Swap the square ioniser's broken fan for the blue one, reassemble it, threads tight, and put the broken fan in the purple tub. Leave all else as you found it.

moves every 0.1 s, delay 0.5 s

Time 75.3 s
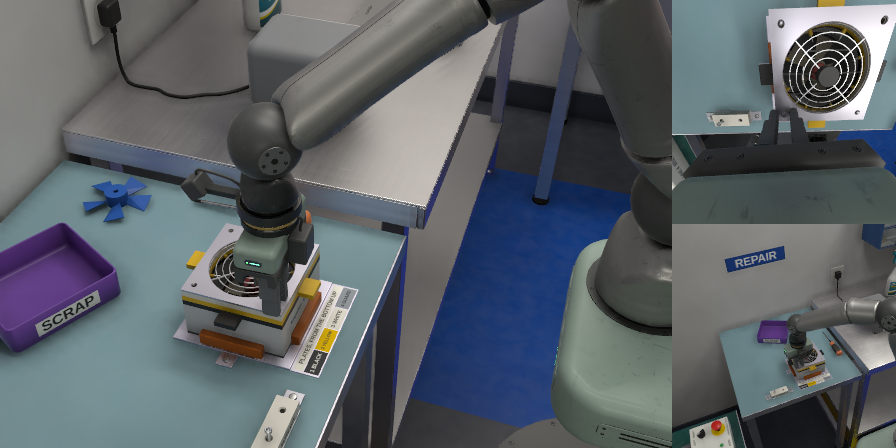C541 R486676420500600500538500593016e564578443

R500500500500554500500
R500500500500555500500
R500500500500555500500
R500500500500551500500e502500494
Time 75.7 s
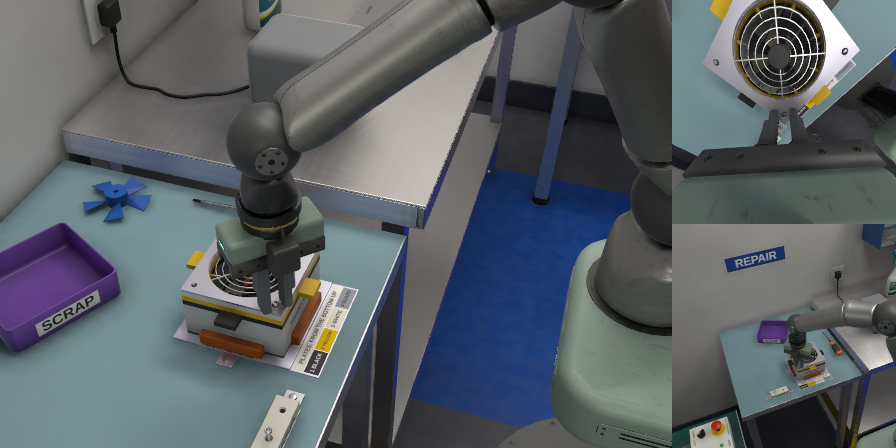C541 R486676420500600500594500534016e565578439

R500500500500532500500
R500500501500508500484
R500500500500479500500
R501500499500456500500
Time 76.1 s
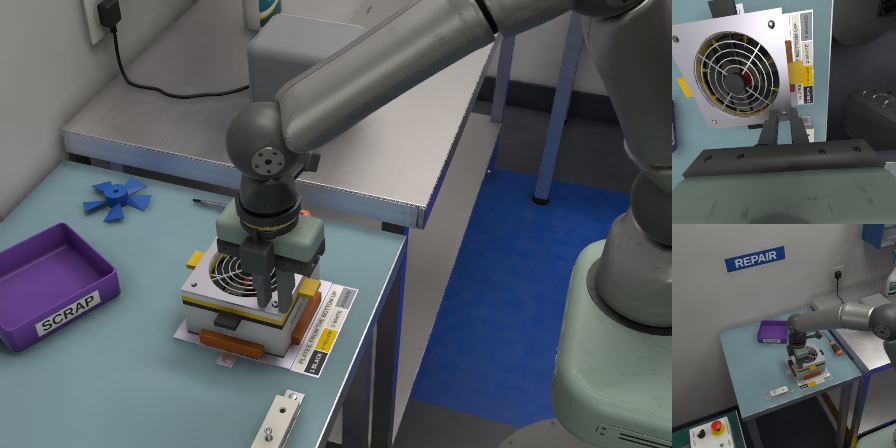C541 R486676420500600500589500454016e565578434

R501500500500447500500
R500500500500446500500
R500500500500445500500
R500500499500445500500
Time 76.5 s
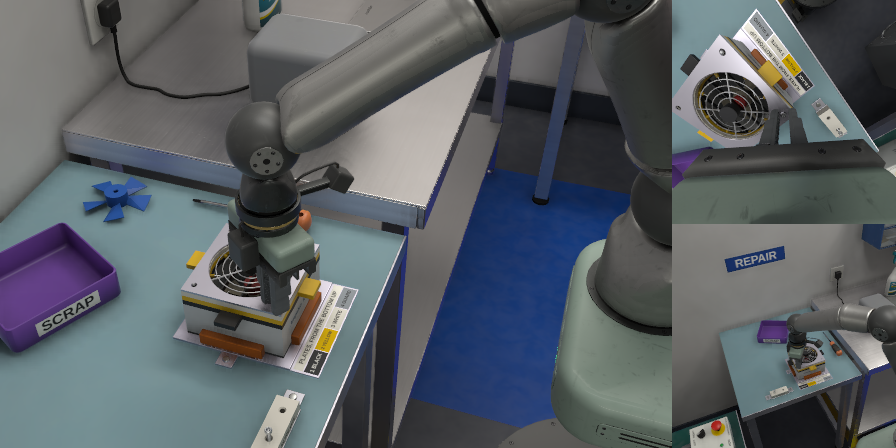C541 R486676420500600500557500418008e566578432

R500500499500446500500
R500500500500446500500
R500500500500445500500
R500500500500445500500
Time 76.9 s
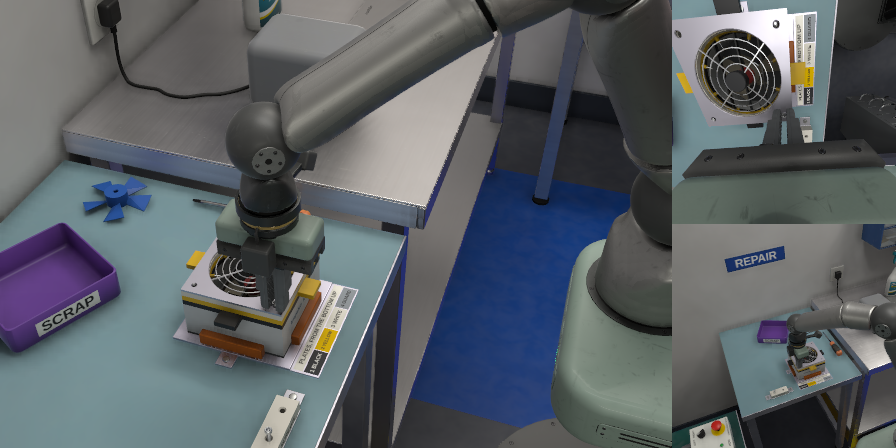C541 R486676420500600500599500488007e565578437

R500500499500446500500
R500500499500446500500
R500500499500445499500
R500500499500445499500
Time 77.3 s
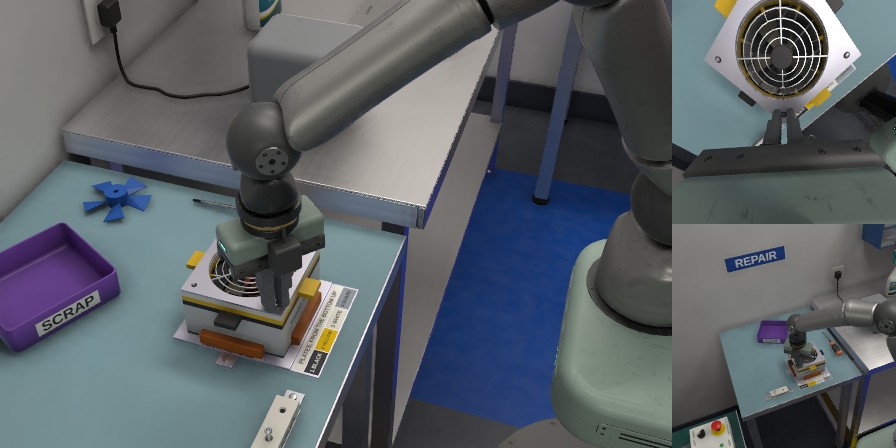C541 R486676420500600500582500557007e564578440

R500500499500445500500
R500500499499446500500
R500500499499446500500
R500500499500445500500
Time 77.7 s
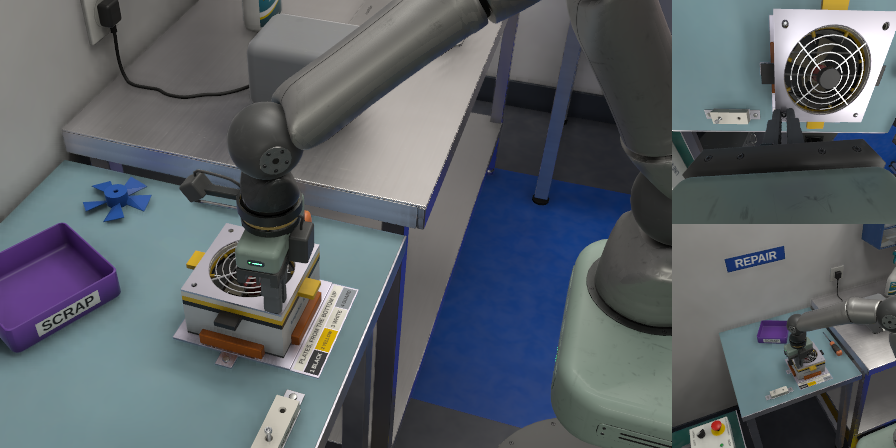C541 R486676420500600500503500600007e563578446

R500500499500445500500
R500500499500445500500
R500500499500446500500e494505516
R500500499500446499500
